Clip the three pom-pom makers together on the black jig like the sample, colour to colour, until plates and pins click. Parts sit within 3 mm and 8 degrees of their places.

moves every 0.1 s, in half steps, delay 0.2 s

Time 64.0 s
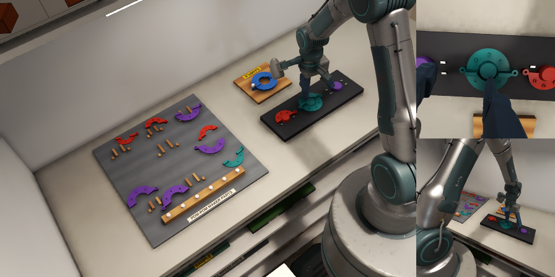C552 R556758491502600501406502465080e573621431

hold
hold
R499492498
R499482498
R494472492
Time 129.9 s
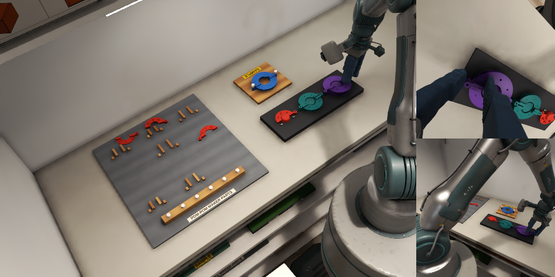C552 R592755502488598485435481426036e596627442

R496502499
R499502498
R501502498
R501502498
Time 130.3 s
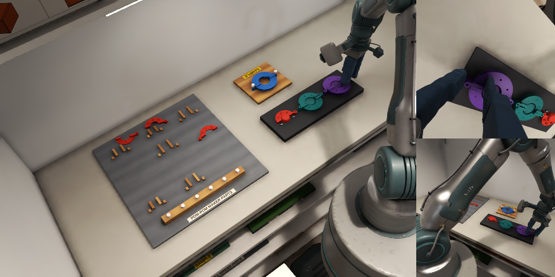C552 R591757502488598485436481426036e595628442

hold
R501500498
hold
hold
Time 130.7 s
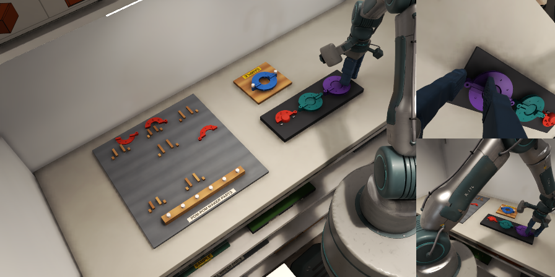C552 R591757502487598485435481426036e596628443

R501498498
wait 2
R501496498500500500510
R501496498500500500504
R501496498502500499500
R501494498508500494500
R499492496516500488500
R498490493520500483500
